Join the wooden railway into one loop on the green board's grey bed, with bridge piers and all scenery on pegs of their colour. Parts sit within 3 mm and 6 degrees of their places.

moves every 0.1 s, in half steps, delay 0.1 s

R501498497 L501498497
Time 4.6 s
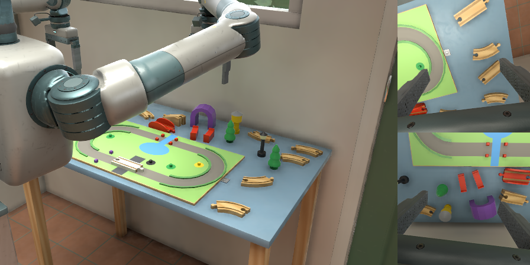C526 R511615584500600500423500563128e526559501 L384621600500600500422500563128e301567606

R500498496
R499498491 B502499501
R497498488500502500500 B504498503
R497498483 B505496505
R495500480500502500500 B506495506
R491498475500504500500 B508495507
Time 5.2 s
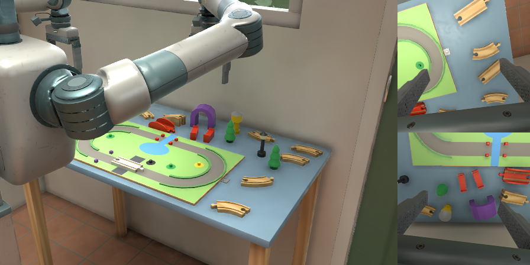C526 R511615585500600500422501563128e529559502 L385622601500600500422500562128e301567606

R489496471 B510494508
R490498471500504500500 B511493508
R490498467500504500500 B511493509
R489498462501506502500 B512492510
R486498460501506502500 B513491511
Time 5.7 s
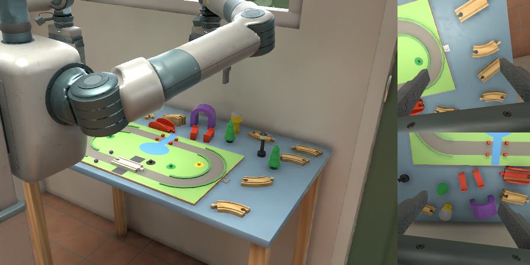C526 R511615585501600500422501563128e537558504 L387622603500600500420500560128e303567605

R486498460500506500500 B513491512
R487500459500506500500 B513492512
R484498458500506500500 B514492511
R485498458498506501500 B513492511
R487500462498506501500 B512492511
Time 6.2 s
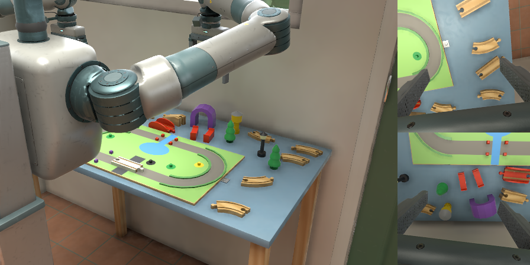C526 R511615585501600500422500563128e547558508 L389622606500600500417500556128e305567604

R487498462 B512492510
R487496464500504500500 B511493509
R491498469500504500500 B510493508
R491498471500504500500 B509494507
R492498475501504502500 B508495506
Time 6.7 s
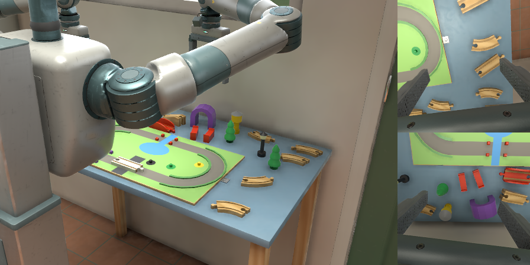C526 R511615585501600500422501563128e555557512 L391622608500600500415500553128e307567604

R494498478 B506497505
R495498485 B504498504
R497498488500502500500 B502498502
hold
R499498494
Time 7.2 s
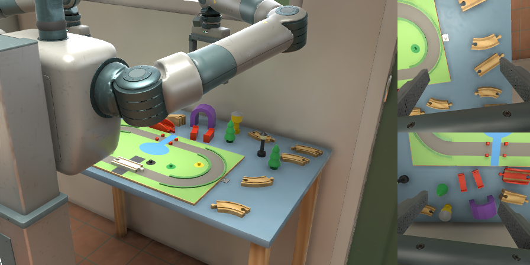C526 R511615584500600500423500563128e558557513 L391622609500600500415500552128e307567603

hold
hold
hold
hold
hold
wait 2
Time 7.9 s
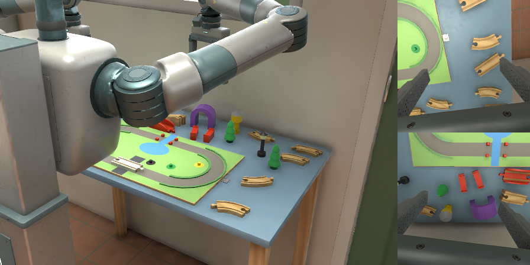C526 R511615584500600500423500564128e558557513 L391621609500600500415500552128e307567603

R501500497e501498502 Le503496503
Re502496504 L501500497e501492502
Re502494504 Le501488502
Re502492504 Le501484502
Re503490503 Le501482502
Re503488503 Le501480502
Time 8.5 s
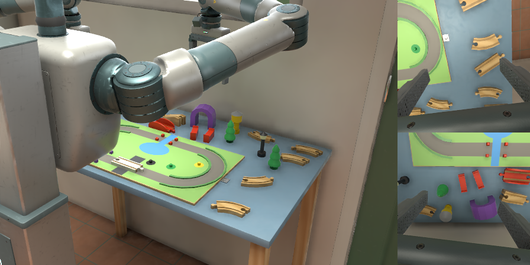C526 R511615584500600500423500564128e558555513 L391622609500600500415500552128e307564603

Re504486505 Le501478502
Re504484505 Le499474503
Re504482505 Le499470503
Re504480505 Le501468502
Re504480505 Le502470504
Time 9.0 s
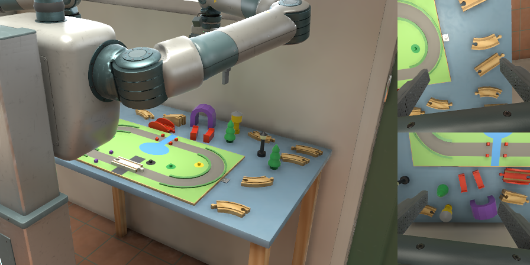C526 R511615584500600500423500564128e559551514 L391622609500600500415500552128e306559604

Re502478505 Le502466504
Re502478505 Le502466504
Re502478505 Le502464504
Re502478504 Le502464505
Re502478504 Le504464505
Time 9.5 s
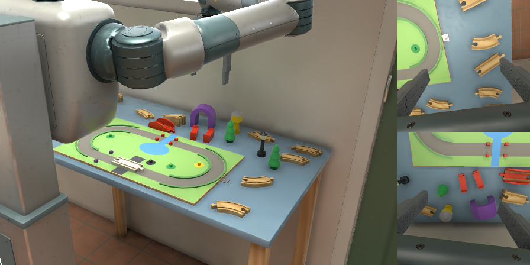C526 R511615584500600500423500564128e560546514 L391622609500600500415500552128e306551604

Re500478504 Le504466505
R500500496e500482504 Le504470505
Re500482504 Le504470505
Re500482504 Le507468506
Re500480504 Le507464506
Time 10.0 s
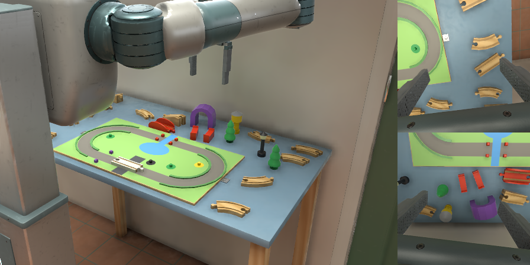C526 R511616584500600500423500564128e560542515 L391622609500600500415500552128e307544605

Re498476505 Le508462507
Re498476505 Le510462507
Re498476505 Le510464507
Re497480503 Le510468507
R501498497e497484503 Le509472505
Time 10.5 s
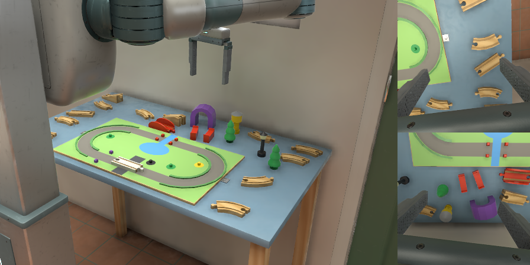C526 R511616584500600500423500564128e560536515 L391622609500600500415500552128e308537605

R501496497e497486503 L501496497
Re497488503 Le507478506
Re497490503 Le509484505
hold
R501496497e497494503 L500496496e506490504
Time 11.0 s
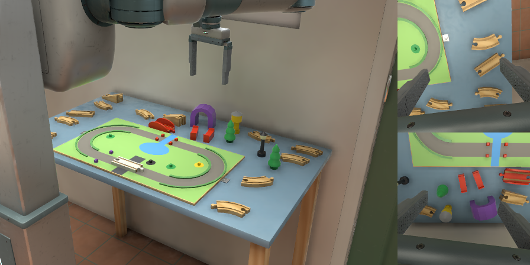C526 R511615584500600500423500564128e560533515 L391622609500600500415500552128e309533606

Le503492503
hold
hold
hold
hold
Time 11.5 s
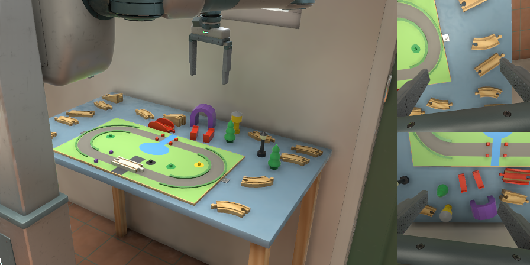C526 R511615584500600500423500564128e560533515 L391622609500600500415500552128e309532606

R497516499500496500460 L498514505500508500460
R494538501500490500460 L496534515500520500460
R486564504500482500460 L490560531500538500460
R480582509500474500460 L488578545500556500470
R475598512500466500460 L484594558502570499500
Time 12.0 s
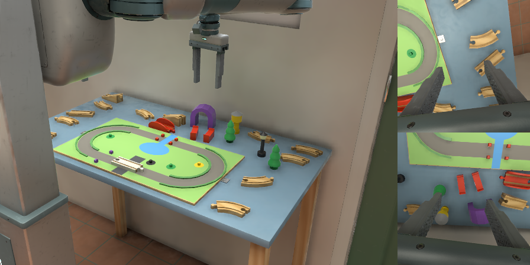C526 R509625585500600500417500556049e558538518 L390630613500600499426501567058e310534606

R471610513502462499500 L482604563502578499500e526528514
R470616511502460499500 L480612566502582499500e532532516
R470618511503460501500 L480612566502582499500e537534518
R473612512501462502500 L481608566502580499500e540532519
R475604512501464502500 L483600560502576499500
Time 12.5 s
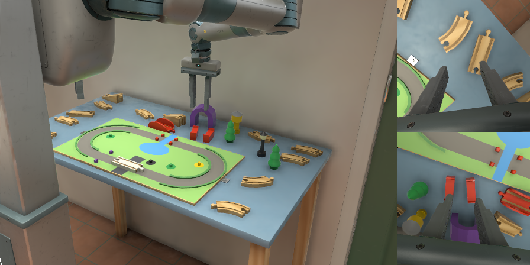C526 R503649588500600500405500531039e550552523 L386654627500600499475501597058e316541610

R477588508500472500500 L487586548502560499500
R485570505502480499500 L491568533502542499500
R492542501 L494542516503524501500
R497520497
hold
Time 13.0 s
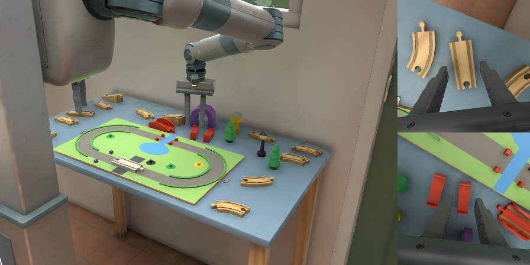C526 R500663590500600500401500517039e545561526 L384668635500600499505501600058e322546612

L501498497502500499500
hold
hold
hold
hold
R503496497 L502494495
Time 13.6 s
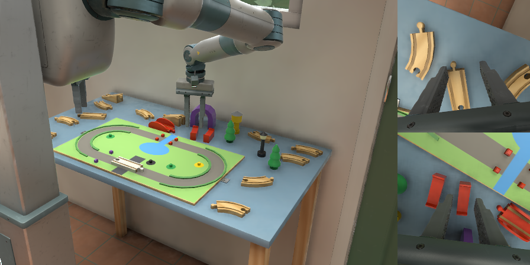C526 R500663590500600500401500517039e545561526 L384668635500600500505500600058e322547612

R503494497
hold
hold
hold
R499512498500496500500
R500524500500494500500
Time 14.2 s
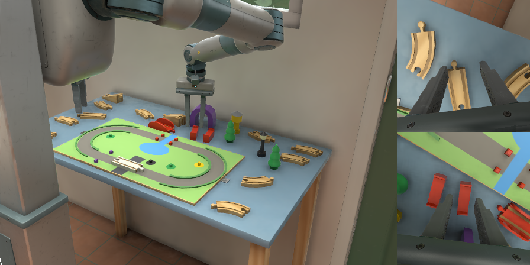C526 R500663590500600500401500517039e545561526 L384668635500600500505500600058e321546612

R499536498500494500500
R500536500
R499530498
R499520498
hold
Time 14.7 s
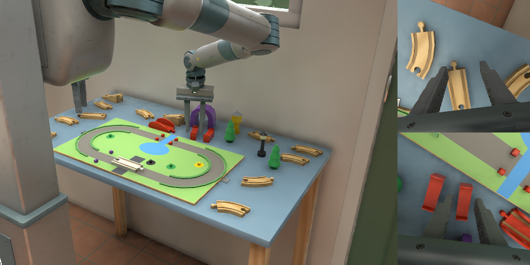C526 R500670590500600500401500514039e542565527 L384668635500600500505500600058e321546612

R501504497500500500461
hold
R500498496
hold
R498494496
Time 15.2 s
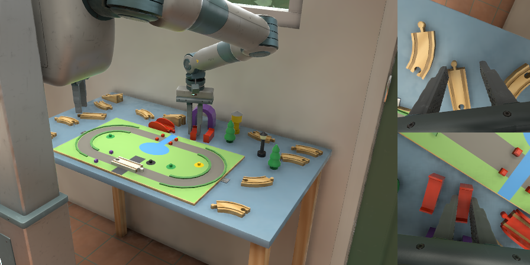C526 R500671590500600500401500514021e542565527 L384668635500600500505500600058e321546612

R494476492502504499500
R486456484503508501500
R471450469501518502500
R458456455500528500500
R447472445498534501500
